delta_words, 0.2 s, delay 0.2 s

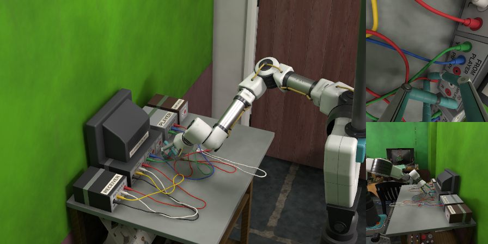R -75 1440 1870, -41 78 47, -51 -63 59, 34, tips 0 53 154, 8 4 200, -8 4 199. Base. Camera 1454, -1 56 83, 100 1 0

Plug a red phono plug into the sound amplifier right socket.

R right 20 up 47 away 14 tipaway 6 cw 1 tipleft 6 close 15i488498496m512499496 B500500500
